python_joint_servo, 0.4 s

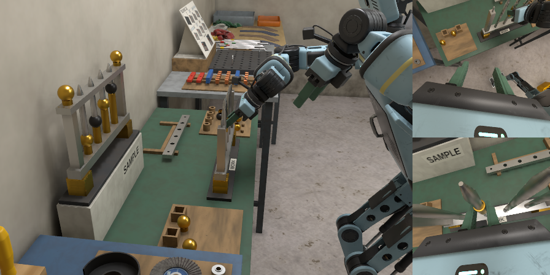R joints 110 8 -89 92 41 -86 86, 599 32 178, 68 -1 -73, -1 -100 0, 21. L joints 154 85 -86 126 -67 91 -167, 380 339 396, 41 -29 -86, -57 -82 0, 56. Torso joints 406. Base. Camera 495 1244 718, 12 -89 -44, -99 -14 0
right.servo_j([1.921, 0.142, -1.553, 1.606, 0.713, -1.507, 1.495])
right.gripper.move(0.021)
left.servo_j([2.693, 1.480, -1.498, 2.206, -1.169, 1.584, -2.906])
left.gripper.move(0.056)
torso.move(0.406)
base.move(0.000, 0.000, 0.000)

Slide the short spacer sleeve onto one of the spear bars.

right.servo_j([1.832, 0.133, -1.623, 1.561, 0.620, -1.428, 1.537])
right.gripper.move(0.000)
left.servo_j([2.692, 1.480, -1.500, 2.206, -1.170, 1.583, -2.908])
